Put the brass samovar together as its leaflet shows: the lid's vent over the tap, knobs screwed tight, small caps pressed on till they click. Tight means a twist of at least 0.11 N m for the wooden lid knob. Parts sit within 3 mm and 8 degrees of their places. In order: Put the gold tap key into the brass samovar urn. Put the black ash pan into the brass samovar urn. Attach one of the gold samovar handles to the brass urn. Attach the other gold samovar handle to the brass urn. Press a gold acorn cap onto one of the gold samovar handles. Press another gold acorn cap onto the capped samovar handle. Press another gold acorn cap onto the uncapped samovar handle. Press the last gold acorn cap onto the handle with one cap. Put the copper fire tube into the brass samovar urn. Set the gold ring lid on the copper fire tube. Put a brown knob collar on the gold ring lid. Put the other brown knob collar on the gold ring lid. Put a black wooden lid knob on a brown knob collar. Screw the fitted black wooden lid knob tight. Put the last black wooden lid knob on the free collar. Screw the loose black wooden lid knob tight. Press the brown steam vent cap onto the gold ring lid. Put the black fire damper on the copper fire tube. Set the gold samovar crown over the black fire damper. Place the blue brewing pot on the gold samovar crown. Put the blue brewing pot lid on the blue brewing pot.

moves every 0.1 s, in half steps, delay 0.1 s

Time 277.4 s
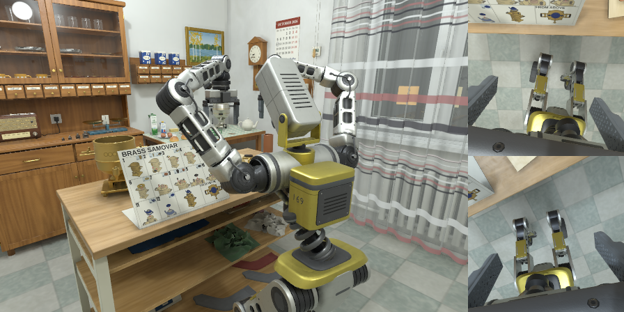C515 R540537547500600500588500548110e608504536 L487540513500600500588500548110e457510453

hold
R500496500 L500496500
R500488500e500488500 L500488500e500488500
R500474500e500472500 L500474500e500474500
R500462500e500460500 L500462500e500462500
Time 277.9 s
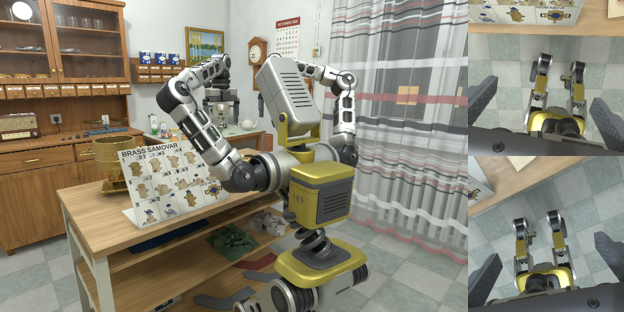C515 R540535547500600500588500548110e608503536 L487538513500600500588500548110e457509453

R500452500e498458499 L500454500e502456501
R500446500e496456498 L500448500e504456502
R500452500e498458499 L500452500e502456501
R500458500e500458500 L500458500e500458500
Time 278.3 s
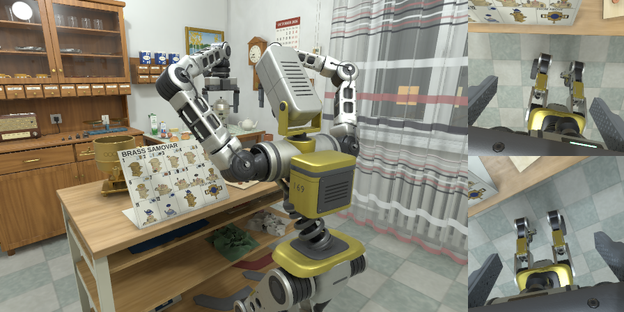C515 R540525547500600500588500548110e608495536 L487528513500600500588500548110e458500453

R500460500e500458500 L500460500e500458500
R500458500e500458500 L500458500e500458500
R500458500e500458500 L500456500e500458500
R500462500e502458501 L500460500e498458499
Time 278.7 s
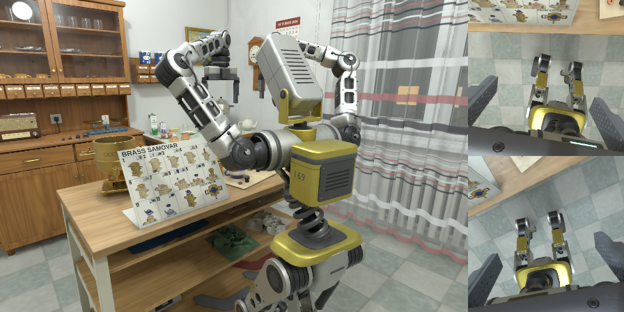C515 R540516547500600500588500548110e607486536 L487519513500600500588500548110e458491453

R500460500e502458501 L500460500e500458500
R500458500e500458500 L500460500e500458500
R500458500e500458500 L500458500e500458500
R500460500e500458500 L500460500e500458500
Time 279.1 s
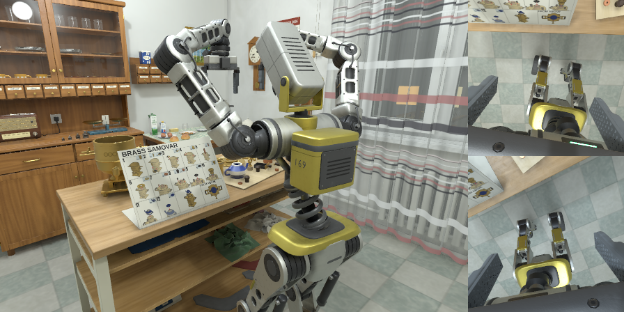C515 R540507547500600500588500548110e608477536 L487510513500600500588500548110e458482453

R500460500e500458500 L500458500e500458500
R500460500e502458501 L500460500e500460500
R500466500e504460502 L500466500e496460498
R500478500e504468502 L500480500e496470498
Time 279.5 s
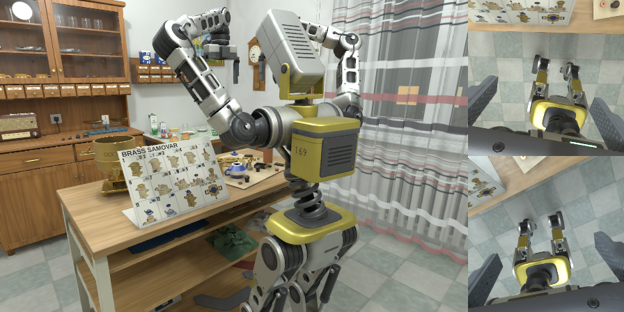C515 R540498547500600500588500548110e608466536 L487501513500600500588500548110e457471453

L500492500
hold
hold
hold
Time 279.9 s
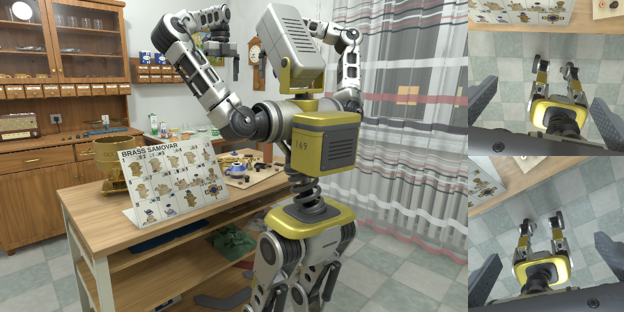C515 R540497547500600500588500548110e608464536 L487500513500600500588500548110e457469453

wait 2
R497500497499502502500
R492502492496506505500
R488502488492508509500
R482504486486512511500
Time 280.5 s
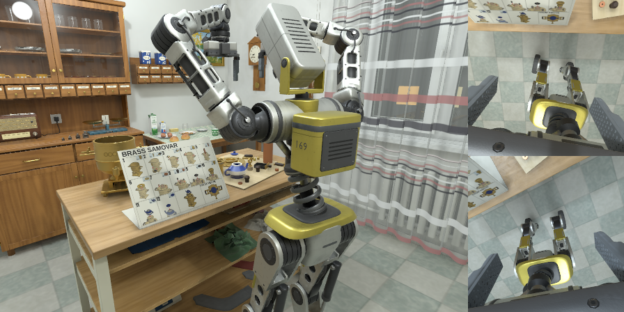C515 R540497547498600499589502546110e608464536 L487500513500600500588500548110e457469453

R477504482484518513500
R474502475480522515500
R470500469474526519500
R467496466468530519500
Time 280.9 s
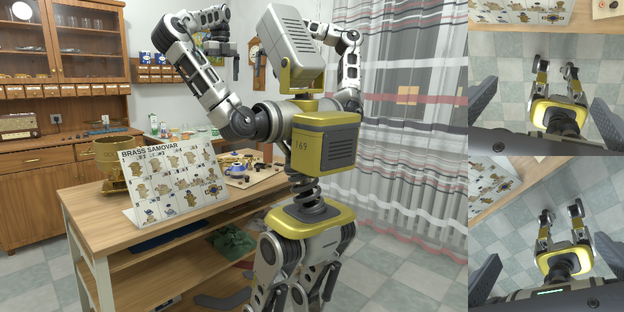C515 R535498543488599488593515534110e610465538 L487500513500600500588500548110e457469453

R461490464463534519500
R458482460457538518500
R457474459451542518500
R458468460443546517500
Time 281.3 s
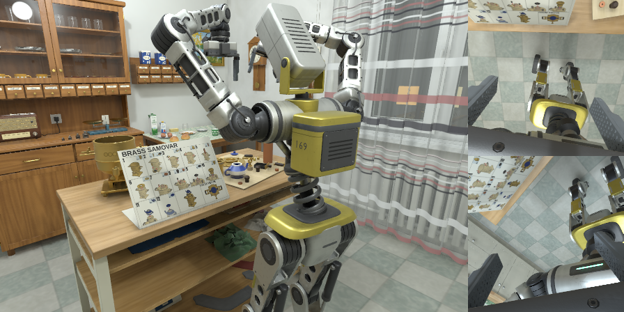C515 R527496535469590469594534504110e612467541 L487500513500600500588500548110e457469453

R457458464435550513500
R459446469426552509500
R459436478420552504500
R462428488412552501500
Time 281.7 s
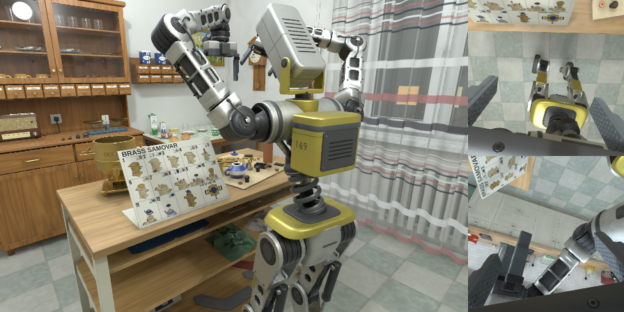C515 R518487527446565447583533455110e616470544 L487500513500600500588500548110e457469453

R464422502403552497500
R471420518395550491500
R476420535387546488500
R481426555380542485500
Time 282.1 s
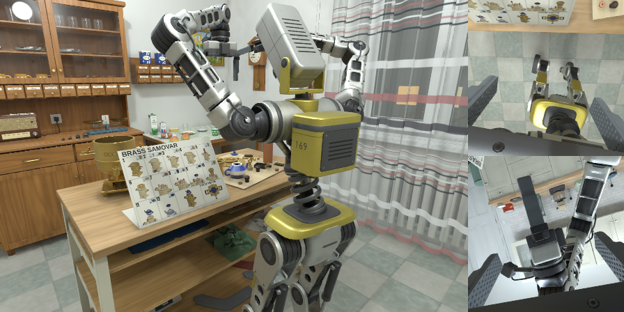C515 R510471527424526440558484420110e621474547 L487500513500600500588500548110e457469453

R486434572375540483500
R491446590368536482500
R496460609361534483500 L500500500
R502478625360536485500
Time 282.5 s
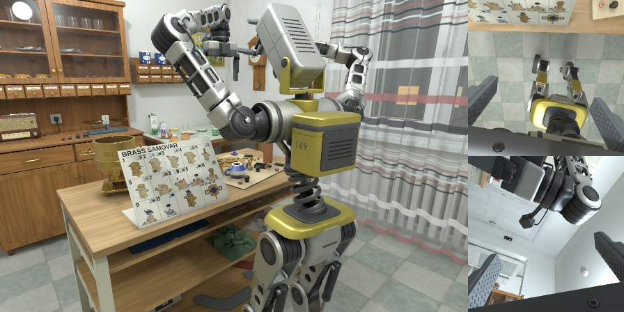C515 R507457542409488460531416455110e626480550 L487500513500600500588500548110e457469453

R509496630374538489500
R518512625394542493500
R524528615413546490500
R531542605428546486500e516510498
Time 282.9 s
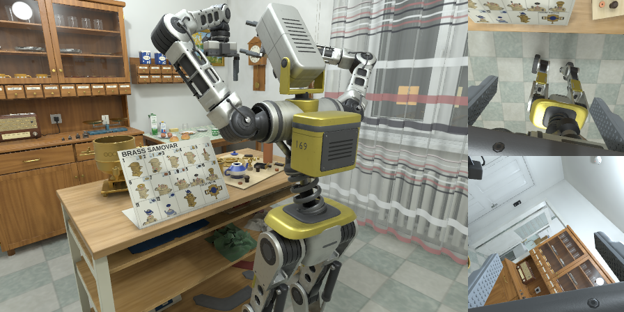C515 R509455568403477505523409535110e631485552 L487500513500600500588500548110e457469453

R541556596436544481500e514508497
R554570597440544476500e516510498
R573584604444546474500e518514499
R593596612447548472500e521520502
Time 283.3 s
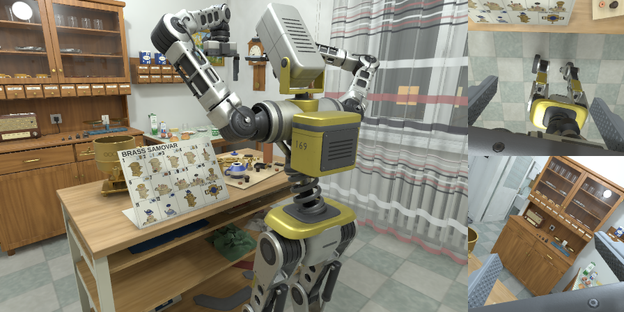C515 R518467590410502543530432567110e635487552 L487500513500600500588500548110e457469453

R612608618447550471500e522526505
R630618617448552469500
R644626606448550469500
R651628585451546468500
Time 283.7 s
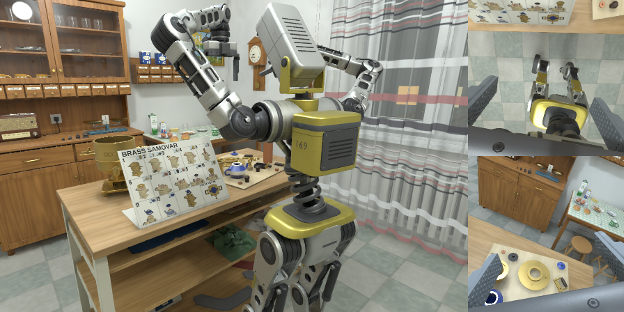C515 R541489614434540563545453576110e639493553 L487500513500600500588500548110e457469453

R653628564451542468500
R650622541450538470500
R643616518451532472500
R631604500452528475500
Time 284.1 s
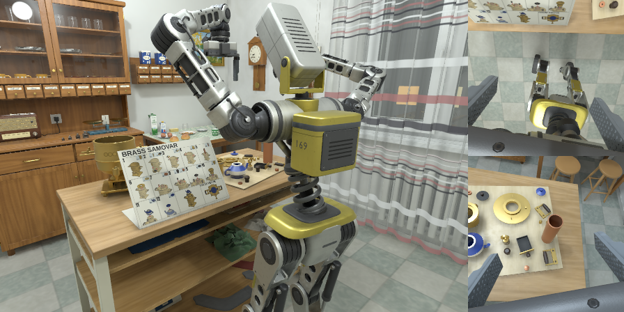C515 R573516627465574557560470575110e644500553 L487500513500600500588500548110e457469453

R619594486455524478500
R608580477459522480500
R595568472460518482500
R582556468463514486500
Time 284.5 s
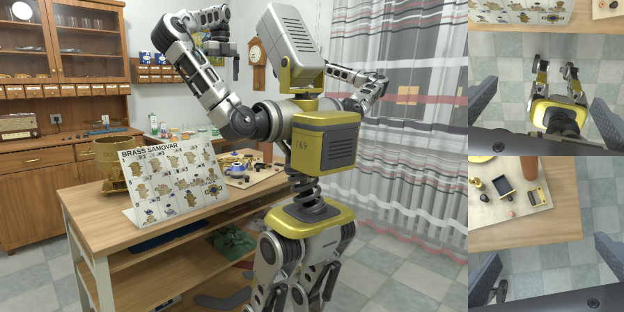C515 R598536625487593534569484571110e648507553 L487500513500600500588500548110e457469453

R569548467468512488500
R557538468474510491500
R547530472477508492500
R534522478481506494500
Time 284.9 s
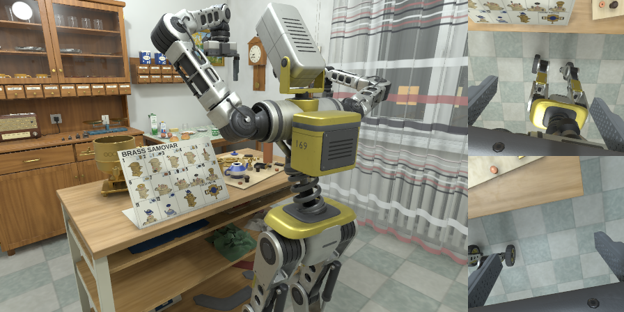C515 R615547617497600509575496566110e651511552 L487500513500600500588500548110e457469453

R524514484486506496500
R515508491
R506504496
R500500500498500499500
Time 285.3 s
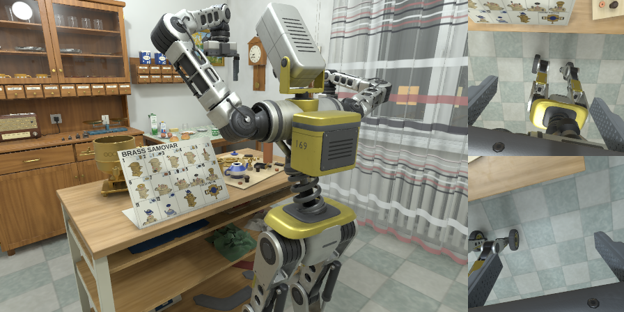C515 R619550614500600500577500564110e652512552 L487500513500600500588500548110e457469453

hold
hold
hold
B500500502
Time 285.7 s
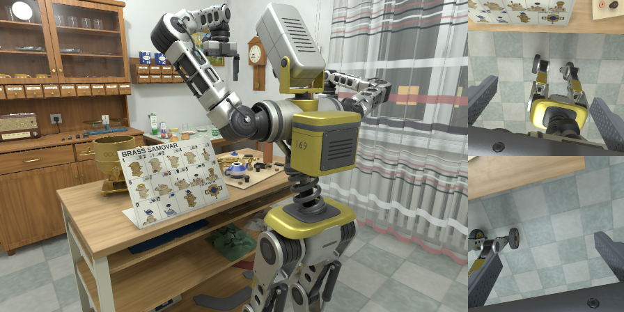C515 R619550614500600500577500564110e651512552 L487500513500600500588500548110e457469453

B501500507
B503500514
B504500521
B505500527
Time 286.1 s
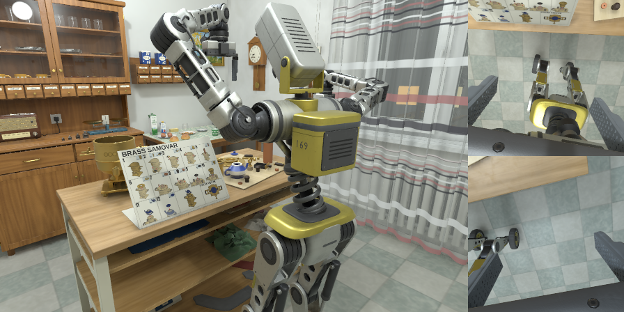C515 R615550616500600500575500566110e649512554 L486499512500600500587500550110e457469451

B505500532
R498500499 B506500538
L498500499 B508500544
B509501550
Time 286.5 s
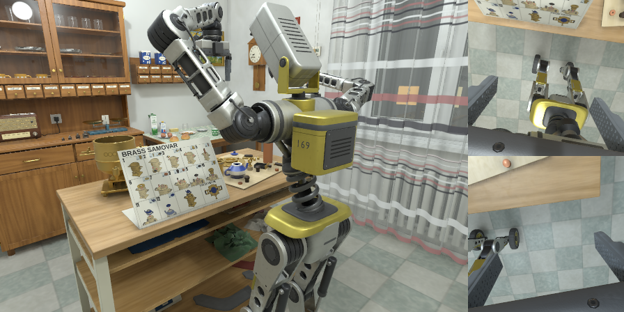C515 R598550624500600500568500573110e639512564 L480499506500600500581500559110e458469444

R497500501 B510501555
B510501560
L501500498 B511500564
B511501568
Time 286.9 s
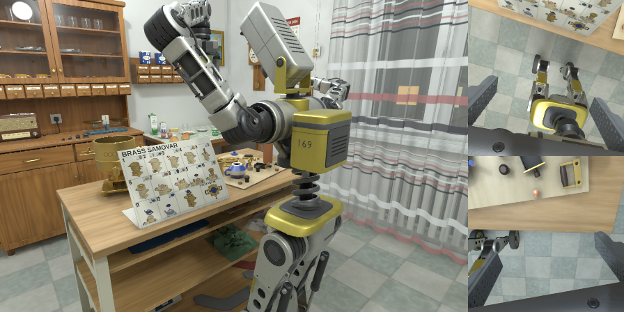C515 R568550632500600500555500583110e620512580 L471500496500600500570500571110e460469431

B512501572
R498500499 B513501576
B514501579
B514501581
